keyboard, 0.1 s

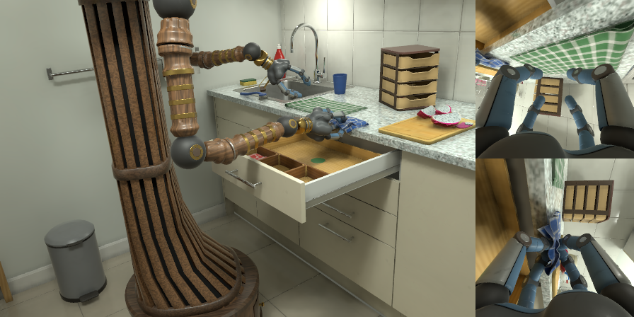R 377 486 1589, 83 17 52, 48 -70 -53, 5, tips 0 -15 173, 12 1 172, 3 10 171, -10 -4 171. L 263 394 1891, 77 64 -5, -46 61 65, 72, tips 0 46 179, 46 0 179, 0 -46 179, -46 0 179. Base. Camera 1413, -3 35 93, 100 8 0

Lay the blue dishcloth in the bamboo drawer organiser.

R> r1 x5
